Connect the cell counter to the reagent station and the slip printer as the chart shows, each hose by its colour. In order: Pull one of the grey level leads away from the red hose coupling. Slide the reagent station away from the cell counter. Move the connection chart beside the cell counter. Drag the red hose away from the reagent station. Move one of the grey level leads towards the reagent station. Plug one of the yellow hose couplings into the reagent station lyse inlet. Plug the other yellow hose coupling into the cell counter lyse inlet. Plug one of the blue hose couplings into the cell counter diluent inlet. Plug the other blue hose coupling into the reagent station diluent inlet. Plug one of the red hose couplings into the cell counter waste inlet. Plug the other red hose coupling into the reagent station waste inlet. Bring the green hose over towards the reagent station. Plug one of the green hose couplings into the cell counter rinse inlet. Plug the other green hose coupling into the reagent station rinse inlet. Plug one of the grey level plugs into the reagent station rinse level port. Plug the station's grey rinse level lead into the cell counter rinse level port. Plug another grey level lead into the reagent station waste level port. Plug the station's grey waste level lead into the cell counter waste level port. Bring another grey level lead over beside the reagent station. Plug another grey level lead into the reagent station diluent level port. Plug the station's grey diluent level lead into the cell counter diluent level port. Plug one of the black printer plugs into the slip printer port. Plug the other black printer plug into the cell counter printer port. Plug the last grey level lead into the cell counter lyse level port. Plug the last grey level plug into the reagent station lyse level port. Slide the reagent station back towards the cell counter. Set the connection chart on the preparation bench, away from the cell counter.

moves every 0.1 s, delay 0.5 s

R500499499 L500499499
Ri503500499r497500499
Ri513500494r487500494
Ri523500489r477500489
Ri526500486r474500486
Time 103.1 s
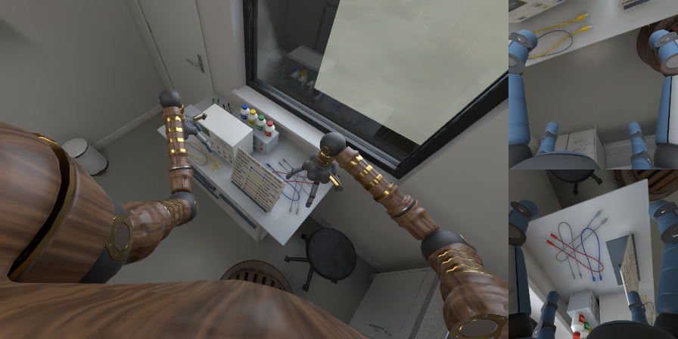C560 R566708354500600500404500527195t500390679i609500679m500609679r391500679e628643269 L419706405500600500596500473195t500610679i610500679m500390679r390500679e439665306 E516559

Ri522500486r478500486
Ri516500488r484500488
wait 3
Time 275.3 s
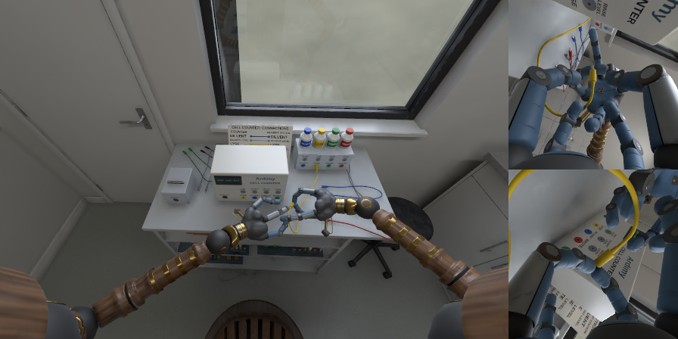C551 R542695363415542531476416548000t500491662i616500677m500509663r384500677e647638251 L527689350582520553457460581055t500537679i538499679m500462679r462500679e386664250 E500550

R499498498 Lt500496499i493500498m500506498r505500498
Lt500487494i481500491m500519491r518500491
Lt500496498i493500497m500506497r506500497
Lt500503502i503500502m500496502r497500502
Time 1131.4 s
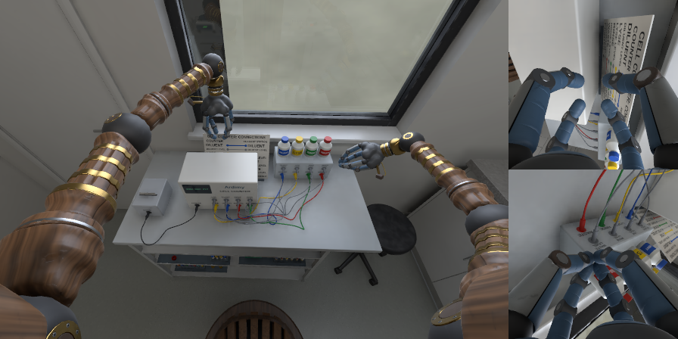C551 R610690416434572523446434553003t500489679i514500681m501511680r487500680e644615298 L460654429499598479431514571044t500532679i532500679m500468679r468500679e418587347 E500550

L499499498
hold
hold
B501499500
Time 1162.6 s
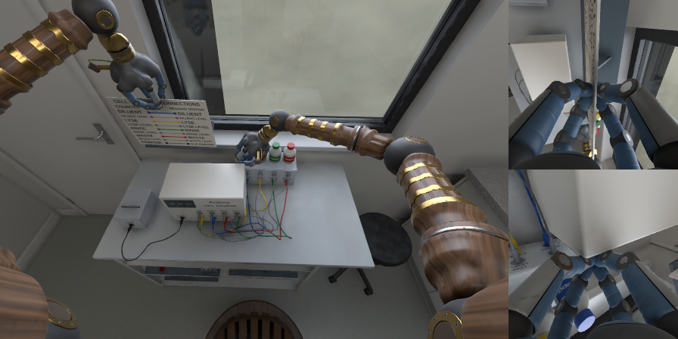C551 R483678407443582500443460572002t500492679i510502679m498513680r486501681e601599339 L415600403501596527430481569002t500511678i510499678m501489678r490501678e352564305 E500550

R498500496t500502499i499500500 Lt503477484
R499500498t500505497i500502500 Lt503477484
R499501500t500508495i499505500r503500498 Lt504477484
Rt500509494 Lt504477484
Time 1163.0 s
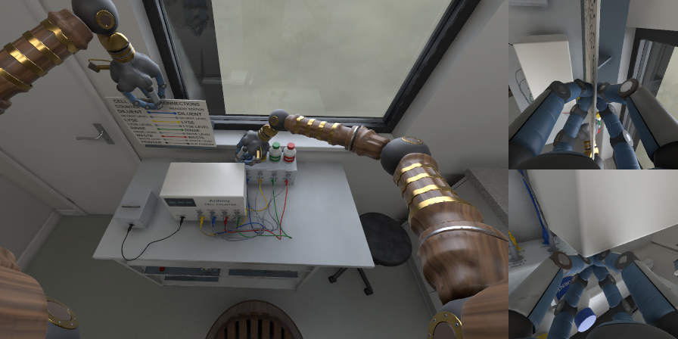C551 R483679409443582500443460572003t500490679i510500679m499513680r486500681e600599339 L415600403501596527430481569002t500511677i510499678m501489678r490501678e352564305 E500550

Rt500509494i496501498 Lt504477484
Rt500509495i497499499 Lt504477484
Rt500508496i498498499 Lt504477484
Rt500507497 Lt504477484
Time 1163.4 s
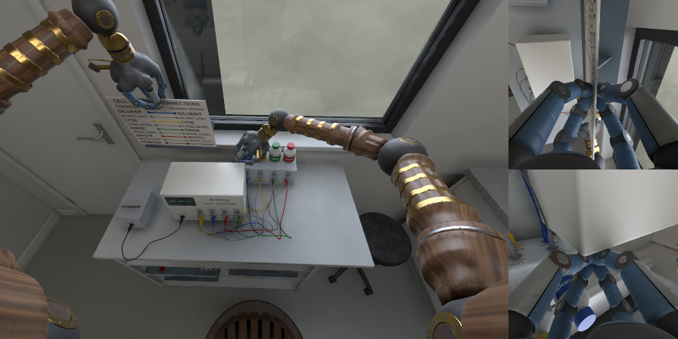C551 R483679411443582500443460572004t500488680i511500680m500512680r488500681e599600340 L415600404501596527430481569002t500512677i510499678m501489678r490501678e352564306 E500550

R502497498t500502499 Lt504477484
R507488498t500501500e503493501 Lt504477484
R515478497t500499500e511488500 Lt504477484
R527475493502500501500e525490493 Lt504477484
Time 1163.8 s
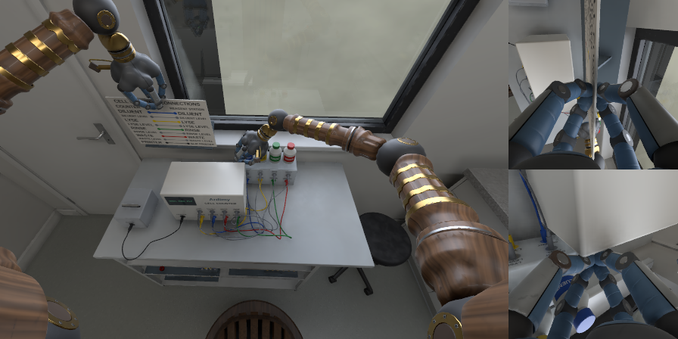C551 R483679412443582501443460572002t500491678i512502680m500513680r488502680e599601340 L415600404501596527430481569002t500512677i510499678m501489678r490501678e352564307 E500550

R537479488503500501500e535493486 Lt504477484m493542461
R545487486503500501500e539499480 Lt504477484
R547494486503500502500m500497499e538505476 Lt504477484
R547501488504499502500e535509474 Lt504477484
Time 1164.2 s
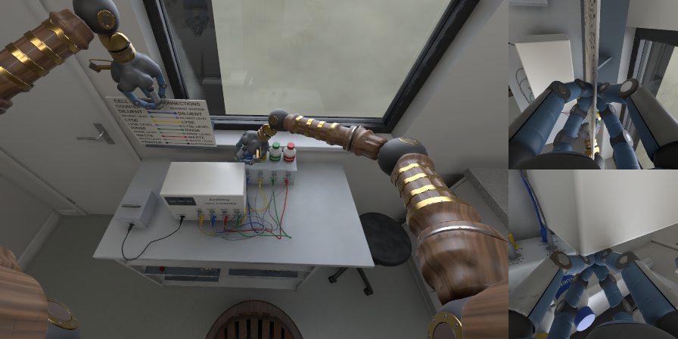C551 R485676411443582501443459572003t500490679i512501680m500513680r488501680e602597340 L415600404501596527430481569002t500512677i510499678m501489678r490501678e352564307 E500550

R546507489505499502500e533513471 Lt504477484
R545512489505500502500e530515470 Lt504477484
R545514490505500502500e527515470 Lt504477484
R545516493505500502500e523517470 Lt504477484i459511463
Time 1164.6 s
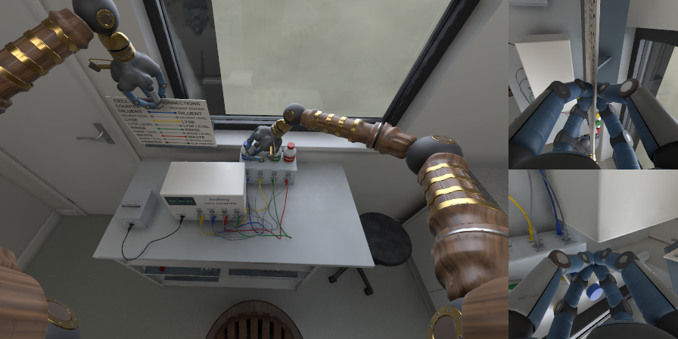C551 R501669407442581505444455570004t500489679i512500680m500513680r488500680e621595331 L415599404501596527430481569002t500512677i510499678m501489678r490501678e352564307 E500550

R544519494505500502500e519519471 Lt504477484
R543521497505500502500e515520472 Lt504477484
R542523499505500501500 Lt504477484
R540525501505500501500 Lt504477484
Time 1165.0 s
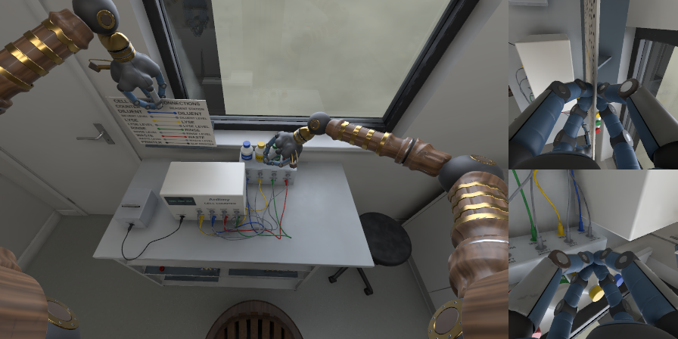C551 R520672403439579511446448566004t500488679i512500680m500512680r488500680e636600317 L415600404501596527430481569002t500512677i510499678m501489678r490501678e352564307 E500550

R538527502505501501500 Lt504477484
R537529504505501501500e499522483 Lt504477484
R535531506505500501500e495522487 Lt504477484
R531534508505500501500e489524492 Lt504477483
